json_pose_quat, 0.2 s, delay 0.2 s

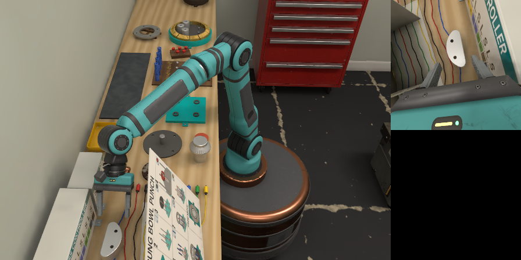R 340 766 97, -13 55 -83, 97 23 0, 72. Camera -96 1352 1061, 22 -71 -67, -95 -30 1
{"arm": {"position": [0.340, 0.766, 0.097], "rotation": [0.231, -0.591, -0.750, -0.184], "gripper": 0.072}}

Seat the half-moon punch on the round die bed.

{"arm": {"position": [0.334, 0.795, 0.062], "rotation": [0.232, -0.591, -0.750, -0.187]}}
